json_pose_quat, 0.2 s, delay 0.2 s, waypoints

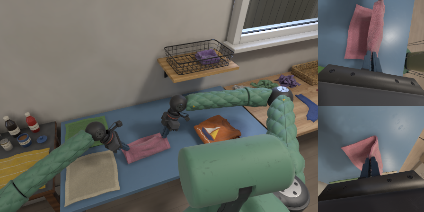R 627 -97 872, -3 38 -92, -100 -1 3, 4. L 625 116 873, -2 -59 -81, -100 -1 4, 4. Base. Camera -73 221 1714, 71 -29 -64, -39 -92 -1
{"right": {"position": [0.627, -0.097, 0.872], "rotation": [0.125, -0.694, 0.693, 0.149], "gripper": 0.004}, "left": {"position": [0.625, 0.116, 0.873], "rotation": [0.228, 0.682, -0.664, 0.207], "gripper": 0.004}, "base": [0.000, 0.000, 0.000]}

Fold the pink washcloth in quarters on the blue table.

{"right": {"position": [0.658, -0.099, 0.852], "rotation": [0.133, -0.694, 0.694, 0.140], "gripper": 0.001}, "left": {"position": [0.658, 0.118, 0.853], "rotation": [0.243, 0.691, -0.653, 0.191], "gripper": 0.000}, "base": [0.000, 0.001, 0.000]}
